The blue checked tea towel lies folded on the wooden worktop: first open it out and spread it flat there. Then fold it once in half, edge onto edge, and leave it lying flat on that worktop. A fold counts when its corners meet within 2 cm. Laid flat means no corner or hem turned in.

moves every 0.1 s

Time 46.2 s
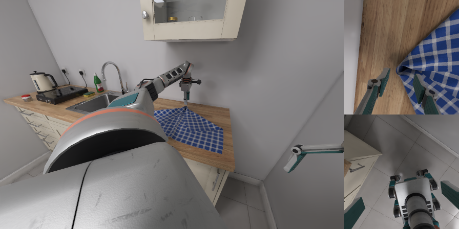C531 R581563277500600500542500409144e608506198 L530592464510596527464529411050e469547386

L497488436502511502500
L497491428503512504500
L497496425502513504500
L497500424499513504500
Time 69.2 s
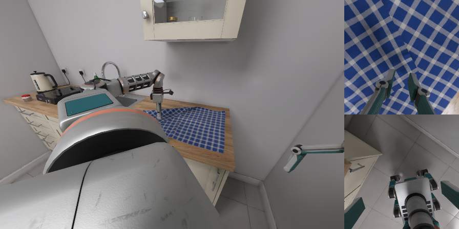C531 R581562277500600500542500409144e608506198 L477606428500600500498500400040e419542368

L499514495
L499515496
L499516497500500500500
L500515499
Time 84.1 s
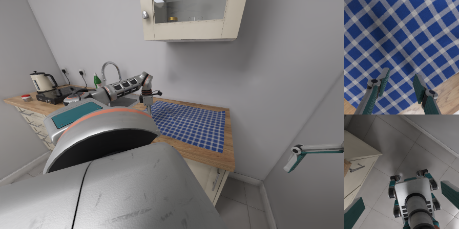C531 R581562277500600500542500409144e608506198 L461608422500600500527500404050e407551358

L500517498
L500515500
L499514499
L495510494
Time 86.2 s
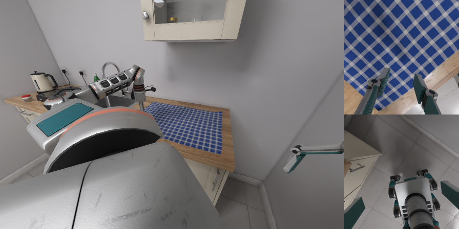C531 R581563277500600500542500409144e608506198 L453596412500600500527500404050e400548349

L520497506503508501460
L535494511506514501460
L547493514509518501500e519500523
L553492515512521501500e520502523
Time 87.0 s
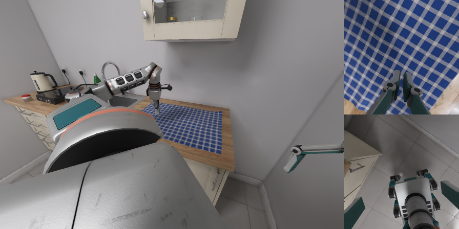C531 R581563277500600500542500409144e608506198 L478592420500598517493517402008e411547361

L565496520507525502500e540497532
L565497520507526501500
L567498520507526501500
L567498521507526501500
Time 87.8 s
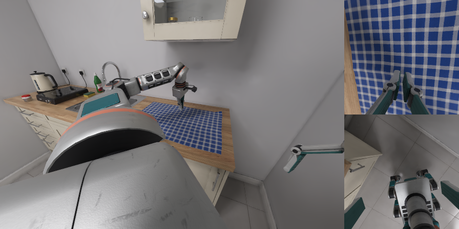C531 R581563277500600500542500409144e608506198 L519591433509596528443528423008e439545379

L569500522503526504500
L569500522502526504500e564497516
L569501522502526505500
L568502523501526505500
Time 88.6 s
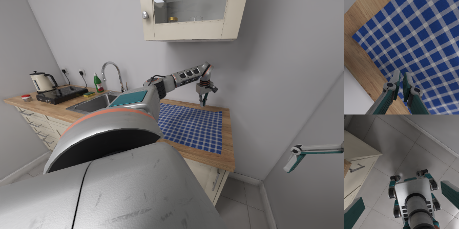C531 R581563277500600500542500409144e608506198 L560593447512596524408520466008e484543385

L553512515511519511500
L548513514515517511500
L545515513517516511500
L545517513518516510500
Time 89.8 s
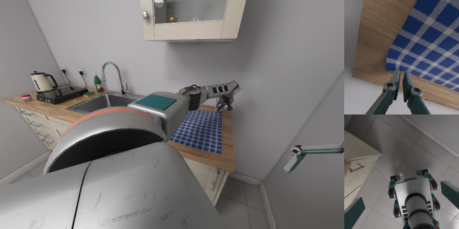C531 R581563277500600500542500409144e608506198 L592609456504583555400499508008e520550373

L500518500503500499506
L502513499501500500500
L503507500501500500513
L504503499
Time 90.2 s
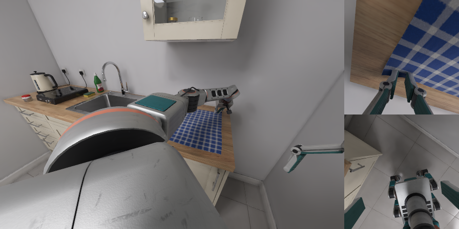C531 R581563277500600500542500409144e608506198 L593613456505582557400500508020e519552374

L505503499500500500506
L506503499
L505503500499500500507
L506504499
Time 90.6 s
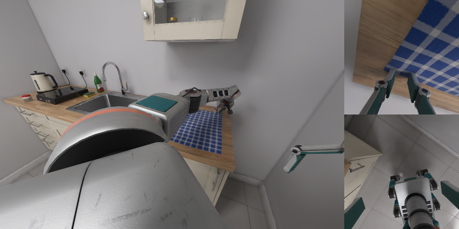C531 R581563277500600500542500409144e609506198 L594612456505582558400500508033e521553372

L505504500
hold
hold
hold
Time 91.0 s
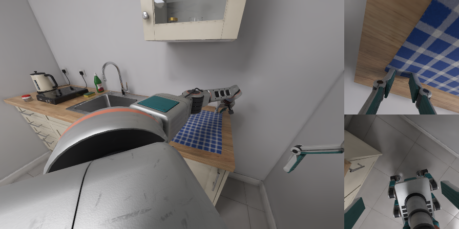C531 R581563277500600500542500409144e609506198 L595612456504582557400500508033e523553371

L501503500
L501496500
L501487500
L501474500
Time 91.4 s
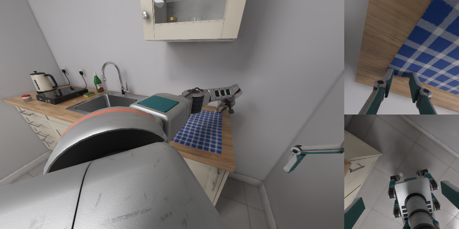C531 R581563277500600500542500409144e608506197 L596611456504582557400500508034e523552371

L500462500
L500461499
L500468500
L500480500
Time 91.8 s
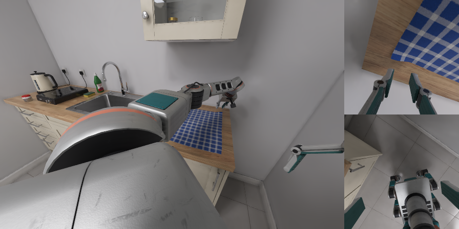C531 R581563277500600500542500409144e608506198 L596600456505582557400500508034e523547372

hold
hold
hold
hold
L492495504498498498506
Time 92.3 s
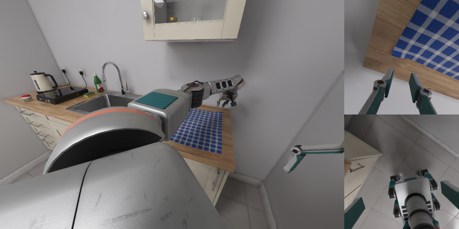C531 R581563277500600500542500409144e608506198 L596598456505582557400500508034e523545371

L482490508495496494516
L467483514491494490500
L456479518487492486500
L448479521484491484500
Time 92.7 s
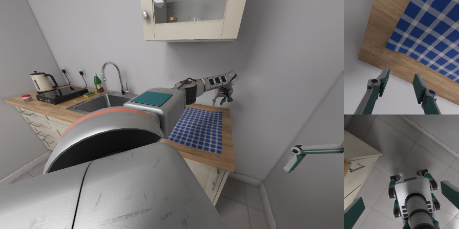C531 R581563277500600500542500409144e608506198 L588594459509585551400509502050e514543376

L446482522483490483500
L443487522485489485500
L440491523488487489500
L435496525491484494500
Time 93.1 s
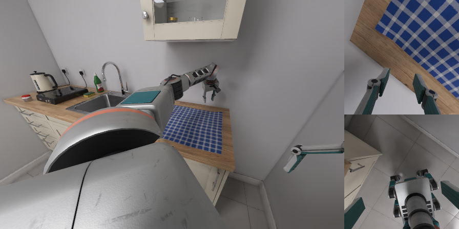C531 R581563277500600500542500409144e608506198 L571589466518590539404524488050e499541382

L433499526494482497500
L436503524497481500500
L442506522500482503500
L451509518504483508500
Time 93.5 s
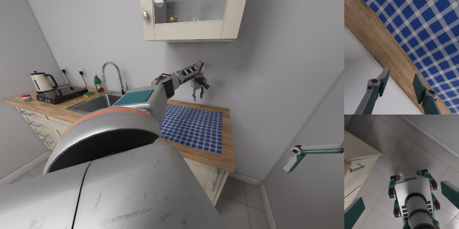C531 R581563277500600500542500409144e608506198 L551590473513592537408525469050e489541384

L458511516508484513500
L464514514510484517500
L466517513511484518500
L469520512511484519500
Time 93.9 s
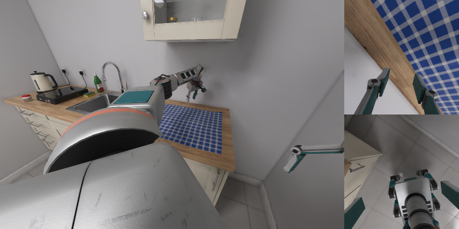C531 R581563277500600500542500409144e608506198 L539594478492589545412515455050e488542385

L470523512510484520500e531506493
L473524511509485519500e539508490
L476521510508487517500e543511489
L484513507506491512500e532509490
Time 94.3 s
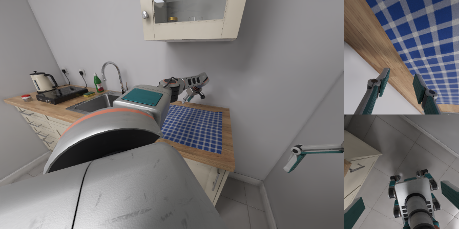C531 R581563277500600500542500409144e608506198 L530601481467580550418503442050e498544382

Le520506493
hold
L499499500
hold
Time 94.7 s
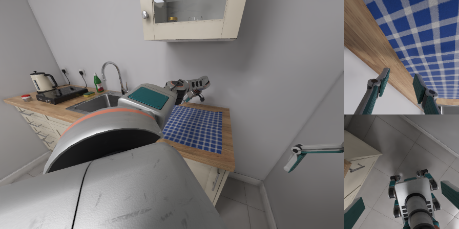C531 R581562277500600500542500409144e608506198 L527602482461576551421500439050e503546381

hold
L499503500496503497500
L498507499493506495500
L497510499489509493500
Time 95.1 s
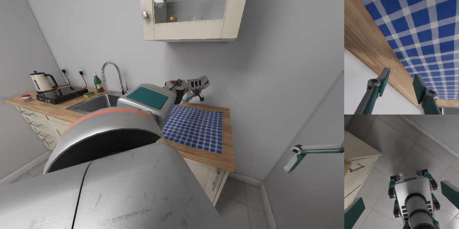C531 R581563277500600500542500409144e608506198 L527603482463578550419500441050e501545382

L496512498487511492500
L497513498486511491500
L497514498487511491500
L498515498
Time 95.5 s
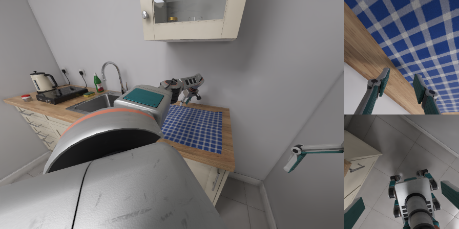C531 R581562277500600500542500409144e608506198 L526607481475587542413500450050e497545383

L498515499495505496500
L499516500
L500515500499501500488
L499510500
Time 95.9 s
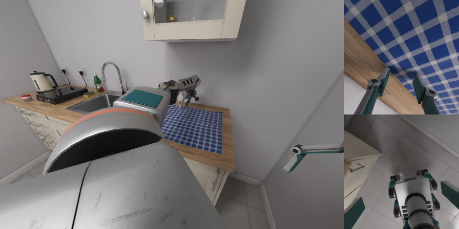C531 R581562277500600500542500409144e608506198 L526612481480590539411500454050e496547383

L498506498500500500475
L495504497
L494504498499499500490
L494504498499499500490
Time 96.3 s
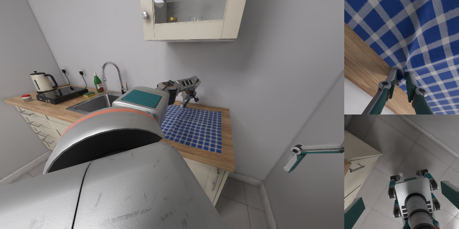C531 R581562277500600500542500409144e608506198 L525612481480590539411501454014e493547384

L494503498499500500493
L494503498500500500493
L493504498500500501492
hold
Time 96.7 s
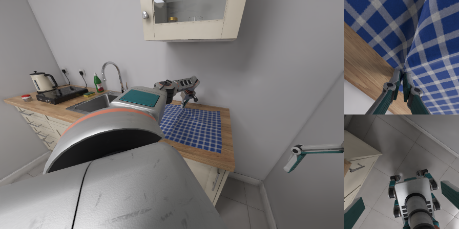C531 R581562277500600500542500409144e608506198 L524613480481590539411501454006e490547385

L497503499500500500495
hold
L498501500499500500500
L495494498
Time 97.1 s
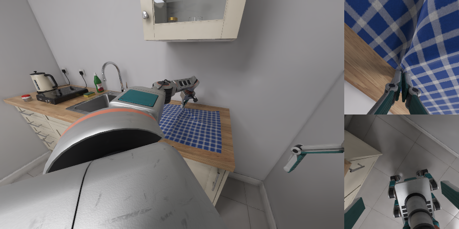C531 R581562277500600500542500409144e608506198 L523613480481590539411501454002e488547385

L491485496
L488477495
L488474494
L491480496
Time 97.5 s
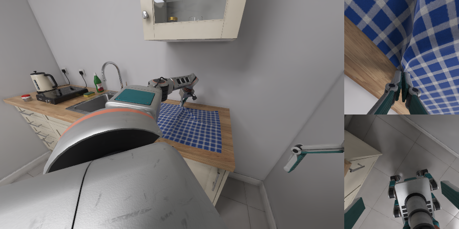C531 R581562277500600500542500409144e608506198 L520607478480590539411500454002e483544386

hold
L498496499
hold
hold
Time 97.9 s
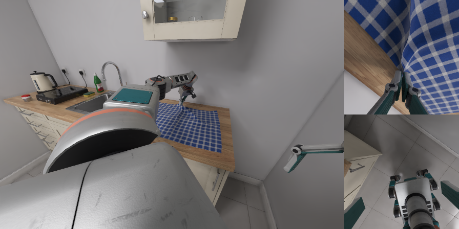C531 R581562277500600500542500409144e608506198 L519605478480590538411500454002e481543386

hold
L498493494499496497500
L495485488497493493500
L492475480495489489500
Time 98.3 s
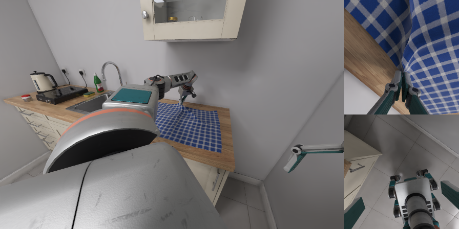C531 R581562277500600500542500409144e608506197 L519603476481591537413502452002e479542386

L489469475494487486500
L489468473496486483500
L489470472499486481500
L489472473502487480500
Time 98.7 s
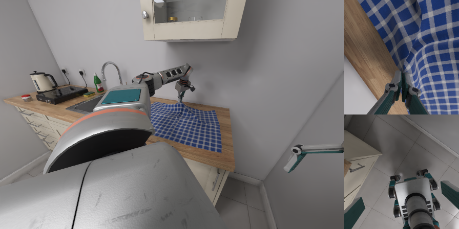C531 R581563277500600500542500409144e608506198 L516594469492594532421514440002e465539385

L489473472504488479500
L488473470504487481500
L488473466504485483500
L486473461503482487500
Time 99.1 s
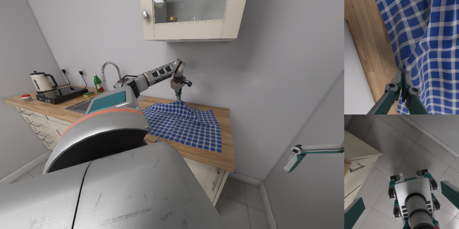C531 R581562277500600500542500409144e608506198 L512585460507593537435532431002e446543382

L485475456502479489500
L484478452501477490500
L483483449499477491500
L483490448496477492500
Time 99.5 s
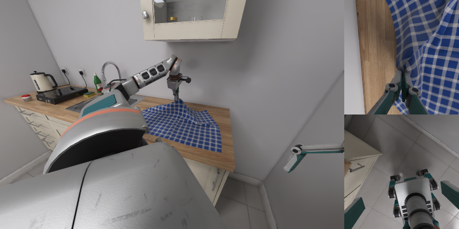C531 R581562277500600500542500409144e608506198 L507578446509591541456541420002e434547377

L483496449492477493500
L483503450489477494500
L483508453488478495500
L484514456486479496500
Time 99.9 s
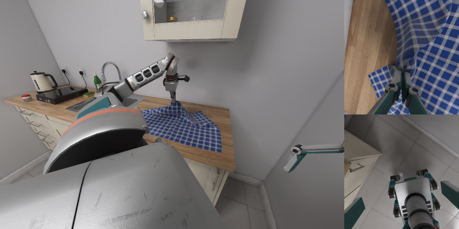C531 R581562277500600500542500409144e608506198 L502578430507593536480536409002e428550374

L484517459485480497500
L485521462483480498500
Re500500501 L485523464483480499500e489498493
L486525466482481500500e490497494
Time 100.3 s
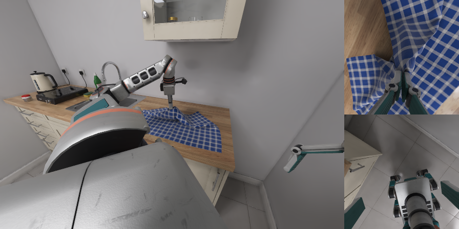C531 R581562277500600500542500409144e608506198 L498583418504598521501521402002e424551371

L485527468483481500500
L485530467485480501500
L484532467488480501500
L486530469491482501500
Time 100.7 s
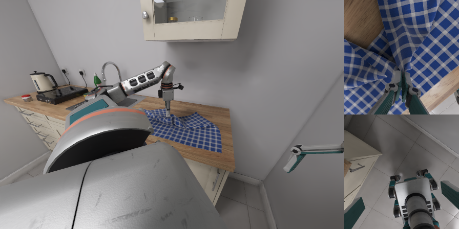C531 R581563277500600500542500409144e608506198 L493593408501600506522505403002e420552369

L488525474494485500500
L492521479496490500500
L496520483
L498521483e494513493
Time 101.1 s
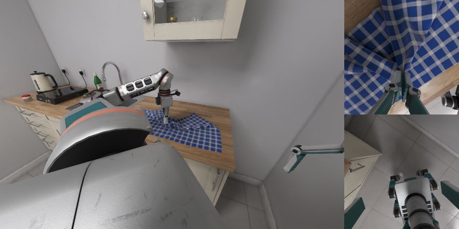C531 R581563277500600500542500409144e608506198 L490600400500600501534501406002e416555365

L499522483e492513492
L499524482
L499524482
L500522483
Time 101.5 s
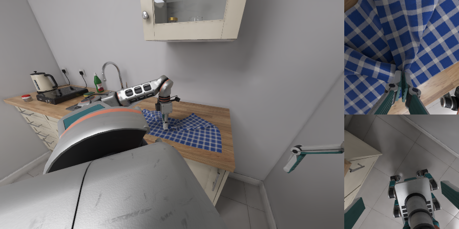C531 R581563277500600500542500409144e609506198 L490606396500600500535500406002e414558363

L500519485500500500529
L500513488
L501508491
L502504492
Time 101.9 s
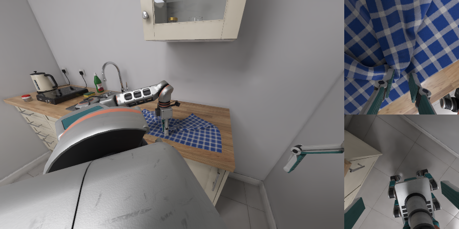C531 R581563277500600500542500409144e608506198 L490612391500600501535501406032e412560361

L503503491
L505502487
L506501483e501505500
L508501479
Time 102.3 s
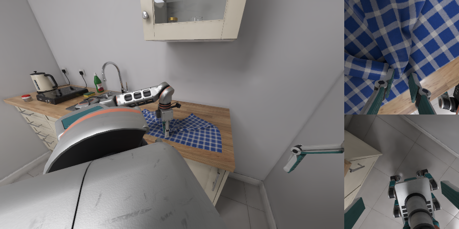C531 R581563277500600500542500409144e608506198 L491613387500600501535501406031e412560361

L508500478
L507499479
L506496482
L504487488
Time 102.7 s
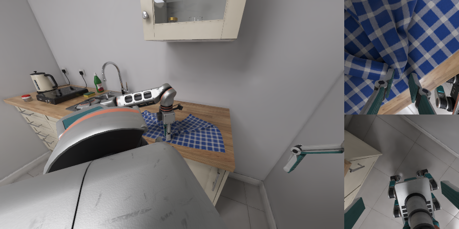C531 R581563277500600500542500409144e608506198 L494612381500600501535501406031e413561362

L503478494499500500505
L500475500
L499476504500500500514e504496504
L497476508
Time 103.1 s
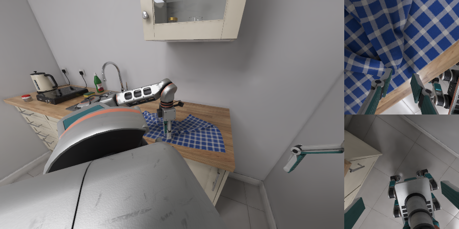C531 R581563277500600500542500409144e608506198 L494606380500600500535500406046e414559363

L496474511500500500505
L496475512
L497479510
L498487506
